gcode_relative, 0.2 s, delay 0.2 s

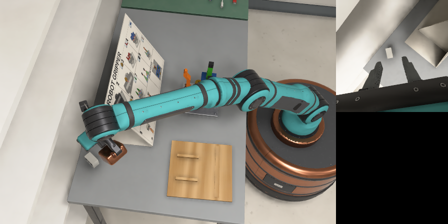R 1047 69 1014, 16 -32 -93, -89 -45 0, 46. Camera 1012 660 2082, -18 -49 -85, -95 32 2

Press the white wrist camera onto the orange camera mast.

G91 G1 X2.9 Y-3.6 Z-32.3
